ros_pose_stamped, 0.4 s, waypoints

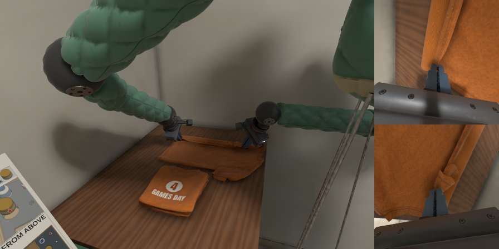R 529 -180 46, 50 -15 -85, 82 -24 53, 3. L 819 -41 26, 30 -54 -79, -38 69 -62, 3. Base. Camera 26 562 501, 71 -59 -38, -65 -76 -4
right_pose: {position: {x: 0.5286, y: -0.1795, z: 0.0462}, orientation: {x: 0.770, y: 0.577, z: 0.164, w: 0.219}}
right_gripper: {position: 0.0026}
left_pose: {position: {x: 0.8185, y: -0.0409, z: 0.0261}, orientation: {x: -0.238, y: 0.914, z: -0.317, w: 0.080}}
left_gripper: {position: 0.0026}
base: {forward: 0.0000, left: 0.0000, turn_left: 0.000}

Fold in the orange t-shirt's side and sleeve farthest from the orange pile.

right_pose: {position: {x: 0.5259, y: -0.1715, z: 0.0371}, orientation: {x: 0.756, y: 0.597, z: 0.165, w: 0.212}}
right_gripper: {position: 0.0019}
left_pose: {position: {x: 0.8187, y: -0.0410, z: 0.0260}, orientation: {x: -0.238, y: 0.914, z: -0.317, w: 0.080}}
left_gripper: {position: 0.0002}
base: {forward: 0.0000, left: 0.0000, turn_left: 0.001}
